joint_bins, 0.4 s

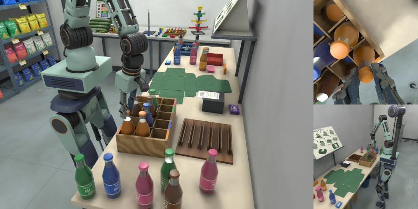R joints 30 24 0 123 -3 45 -8, 316 -182 185, -19 7 -98, -34 -94 0, 26. Torso joints 444. Base. Camera 617 -853 655, -22 83 -52, 97 26 0

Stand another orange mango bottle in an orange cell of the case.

128 127 128 128 128 129 127 84 128 128 128 128
